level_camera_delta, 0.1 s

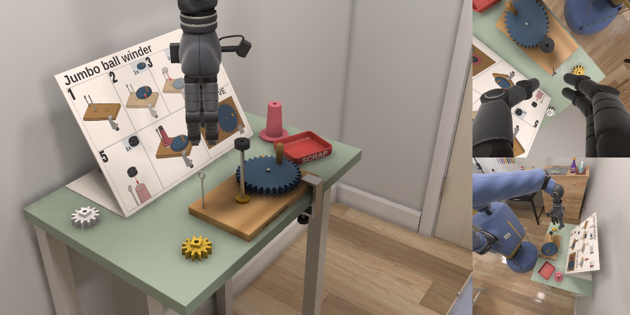R -65 456 876, 0 100 -1, 5 -1 -100, 43, tips 0 -34 177, 15 32 178, -15 32 178. Base. Camera 651, -1 51 86, 100 1 0

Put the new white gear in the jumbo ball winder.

R502500501500501500499t500501500i500499500m500499500 B500500500
